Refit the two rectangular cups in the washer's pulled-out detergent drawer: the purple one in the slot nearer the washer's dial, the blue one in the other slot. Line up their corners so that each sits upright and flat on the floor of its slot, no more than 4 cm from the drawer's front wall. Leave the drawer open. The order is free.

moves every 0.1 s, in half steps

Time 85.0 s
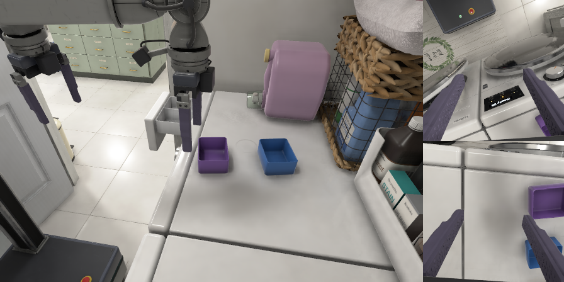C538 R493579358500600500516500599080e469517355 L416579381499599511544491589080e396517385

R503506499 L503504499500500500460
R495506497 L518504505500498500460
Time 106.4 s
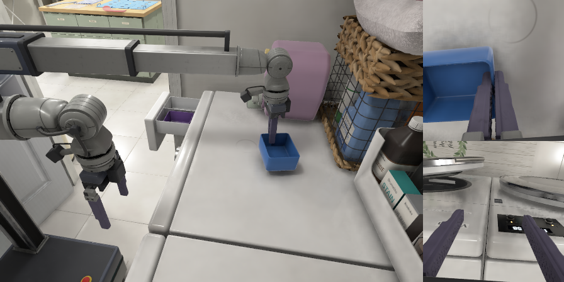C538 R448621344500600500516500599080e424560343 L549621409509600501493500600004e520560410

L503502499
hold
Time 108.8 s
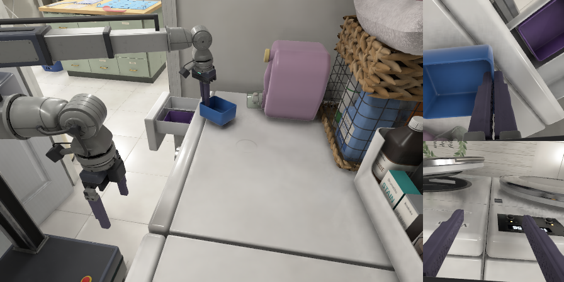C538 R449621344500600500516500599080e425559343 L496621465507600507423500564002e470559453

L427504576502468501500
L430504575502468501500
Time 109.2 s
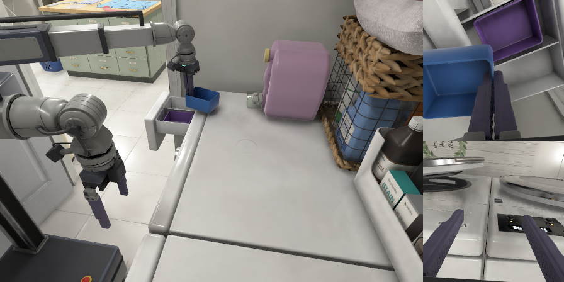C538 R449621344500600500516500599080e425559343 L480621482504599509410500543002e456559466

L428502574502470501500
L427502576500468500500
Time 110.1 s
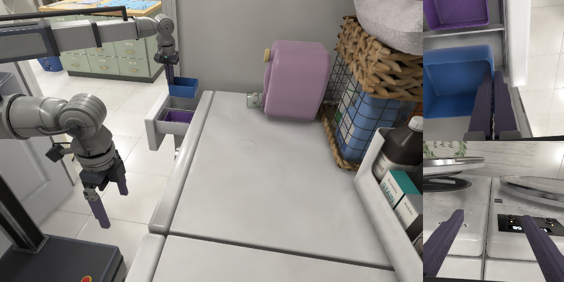C538 R449621344500600500516500599080e425559343 L460621502501599511401499517002e439559483

R503508499 L504506497
R503518499e496514500 L503516499e496514500
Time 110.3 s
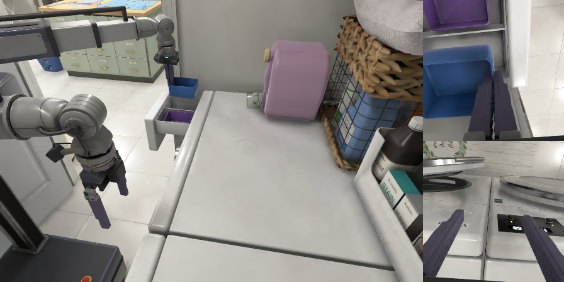C538 R449622344500600500516500599080e425559343 L460621502501599511401499517002e439559483

R501534498e496528500 L503532499e495528502
R501548498e496540500 L503546499e495540502
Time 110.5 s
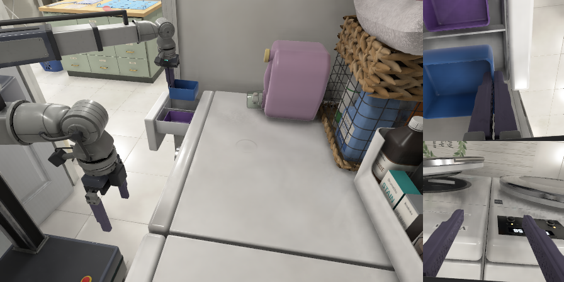C538 R448625344500600500516500599080e425562343 L460625502501599511401499517002e439562483

R501558498e496544500 L501558498e495544502
R503562499e496544500 L501562498e494544503
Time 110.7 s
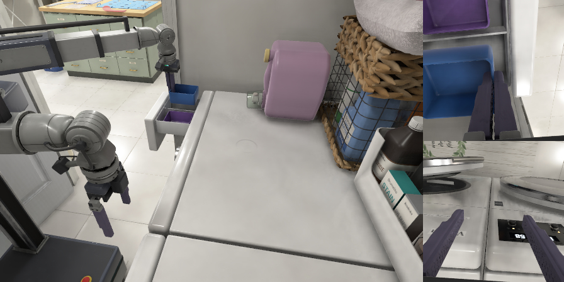C538 R448631344500600500516500599080e424567343 L460630502501599510401499517002e439567483

R503562499e496544500 L501560498e495544502
R501562498e496544500 L503560499e496544500
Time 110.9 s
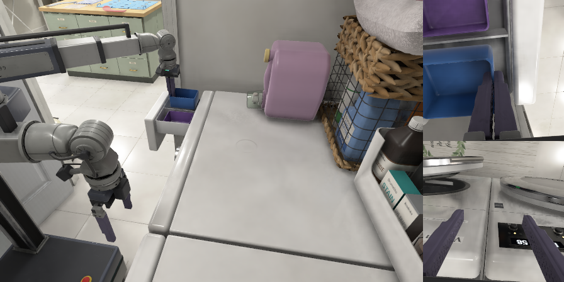C538 R449636344500600500516500599080e425572343 L460635502501599510401499517002e439572483

R501562498e496544500 L503560499e496544500
R501560498e496544500 L502558497e496544500
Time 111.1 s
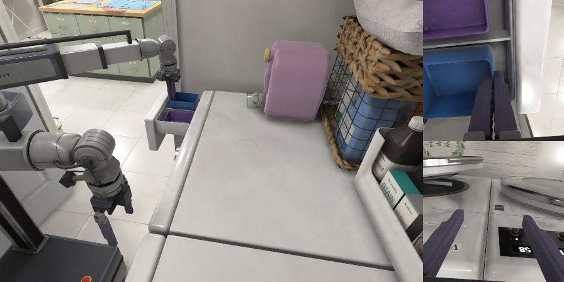C538 R448641344500600500516500599080e424577343 L460640502501599510401499517002e439577484

R503558499e497544501 L502556497e494544499
R503550499e497544501 L501548498e494544499
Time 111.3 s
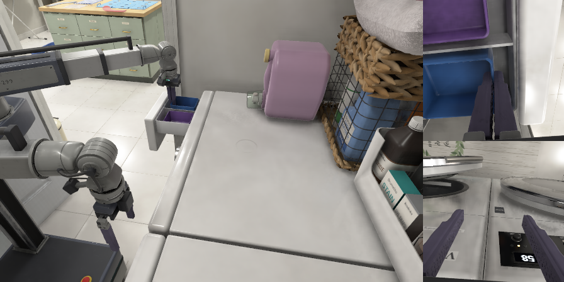C538 R449646344500600500516500599080e424582343 L460645502501599510401499517002e439582483

R503534499e496530500 L503534499e494530499
R501516498 L503514499
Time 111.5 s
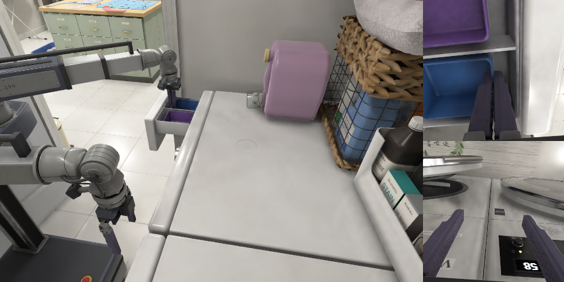C538 R449648344500600500516500599080e425586343 L461648502502599511401500517002e439586483

hold
hold
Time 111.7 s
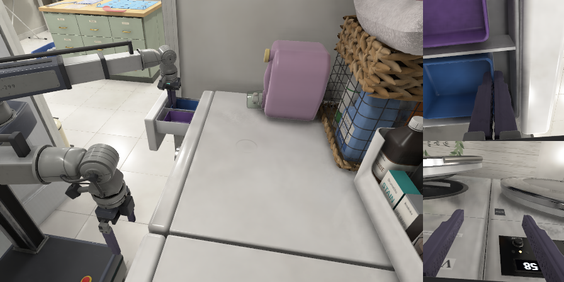C538 R449648344500600500516500599080e424586343 L460648502501599511401499517002e439586483

hold
L501504498500498500511
hold
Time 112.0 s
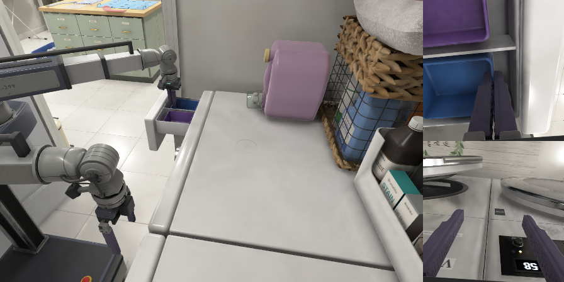C538 R449648344500600500516500599080e424586343 L460648502501599511401499516002e439586483

hold
hold
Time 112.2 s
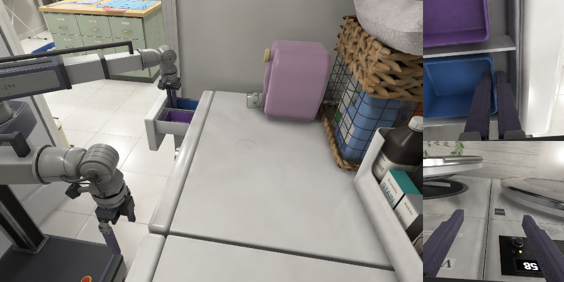C538 R449648344500600500516500599080e424586343 L460648502501599511401499516012e439586483

hold
hold
R503502499 L503500499
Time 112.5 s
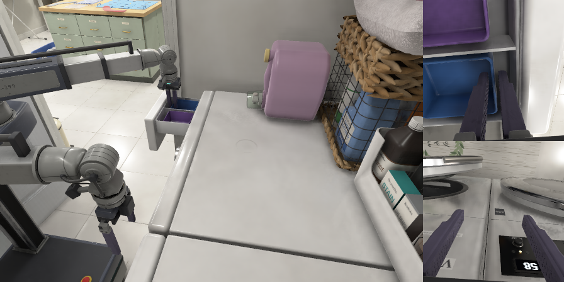C538 R449648344500600500516500599080e424586343 L460648502501599511401500516013e439586483

R503492499e496488500 L503492499e496488500
R501478498e496474500 L501476498e496474500
